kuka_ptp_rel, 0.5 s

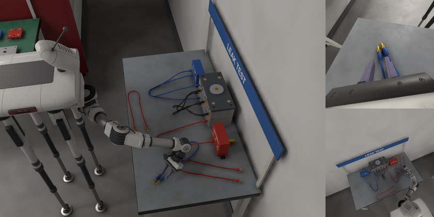R joints 65 104 -118 70 -86 104 149, 634 -424 40, -56 -31 -77, -49 87 0, 29. Torso joints 634. Base. Camera 513 -1250 1621, 9 64 -76, 99 -16 -2

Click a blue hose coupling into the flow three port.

PTP_REL {A1 0.37, A2 -1.42, A3 -0.84, A4 0.71, A5 -1.01, A6 -1.86, A7 0.63}
GRIP(41.7)
